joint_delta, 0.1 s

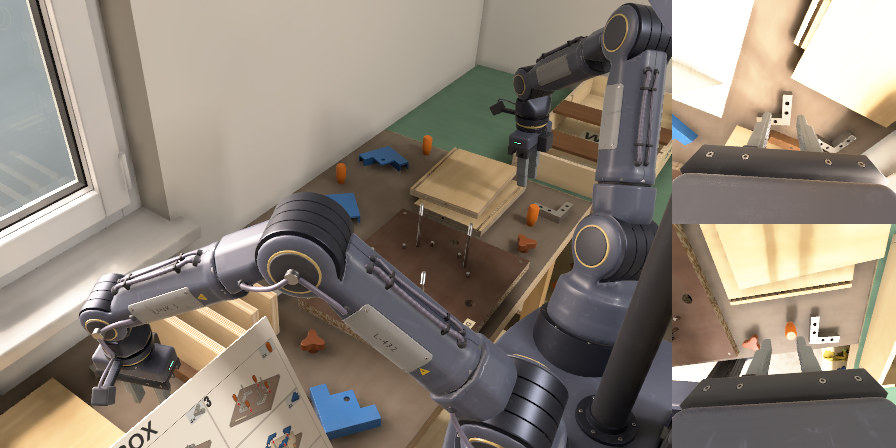R joints 31 18 -12 96 -17 59 -30, 328 -507 117, -12 1 -99, -7 -100 0, 36. L joints 7 44 -24 71 7 60 86, 553 386 81, 4 -12 -99, 92 38 -1, 36. Torso joints 462. Base. Camera -63 738 908, 48 -64 -60, -80 -60 1

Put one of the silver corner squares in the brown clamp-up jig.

R545549489458515480458500 L511515501499511480506500 B500500500
